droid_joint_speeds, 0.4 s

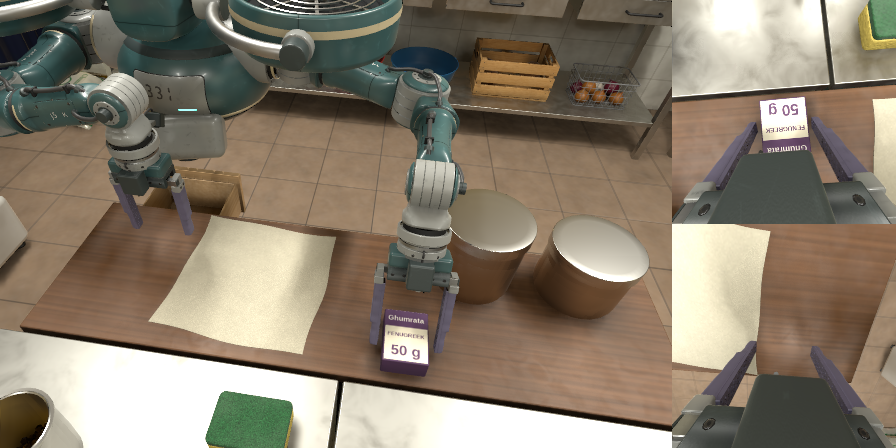R joints 87 6 -78 95 87 -102 88, 295 17 900, 0 0 -100, 0 -100 0, 80. L joints 74 72 -71 76 83 -68 4, 431 435 875, 42 0 -91, 1 -100 0, 80. Torso joints 472. Camera 776 370 1432, -70 -9 -70, -15 99 3

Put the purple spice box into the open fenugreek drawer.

[0.00, 0.00, 0.00, 0.00, 0.00, 0.00, 0.00, 0.00, 0.10, -0.03, -0.21, -0.07, 0.05, 0.10, -0.02, 0.00, -0.001]
